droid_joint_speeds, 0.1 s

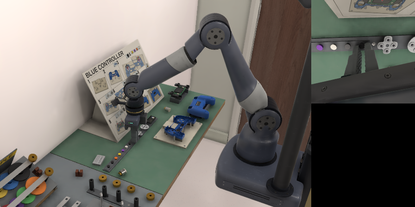R joints -22 39 86 0 55 7, 487 176 20, -1 -1 -100, 26 -97 0, 9. Torso joints 459. Base. Camera -60 1180 858, 36 -78 -51, -90 -44 4

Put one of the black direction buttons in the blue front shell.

[0.01, -0.08, -0.05, 0.00, 0.14, -0.01, 0.94, 0.001, 0.000, 0.000, 0.00]
